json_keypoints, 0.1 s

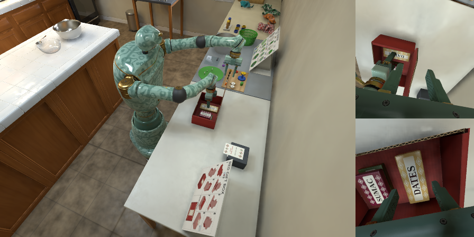R 549 32 73, 9 0 -100, 0 100 0, 66. L 634 172 249, 0 -30 -95, 100 0 0, 45. Base. Camera 638 -900 1030, -21 58 -78, 94 33 -1
{"right": {"points": [538.3, 32.0, 192.6, 548.9, -11.3, 73.3, 549.0, 74.3, 72.9]}, "left": {"points": [634.2, 208.2, 363.2, 666.4, 171.6, 248.8, 601.2, 171.8, 248.9]}, "base": [0.0, 0.0, 0.000]}

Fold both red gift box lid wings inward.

{"right": {"points": [535.8, 13.8, 235.7, 550.0, -20.6, 116.1, 545.9, 50.8, 116.5]}, "left": {"points": [634.5, 208.0, 363.4, 666.7, 171.6, 248.9, 601.5, 171.4, 249.2]}, "base": [0.1, 0.0, 0.000]}
